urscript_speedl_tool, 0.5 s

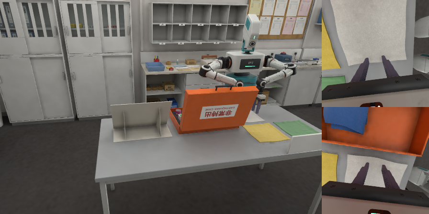R 648 780 1650, -1 100 0, -20 0 98, 48. L 844 780 1691, 0 100 1, -21 -1 98, 48. Base. Camera 823, 1 41 91, 100 -1 0

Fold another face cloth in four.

speedl(in_tool([-0.002, 0.000, 0.053, 0.01, -0.01, 0.00]), a=5) # right
rq_move(160) # right
speedl(in_tool([-0.001, 0.001, 0.053, 0.00, 0.00, 0.00]), a=5) # left
rq_move(159) # left
set_base([0.000, 0.000, 0.000])
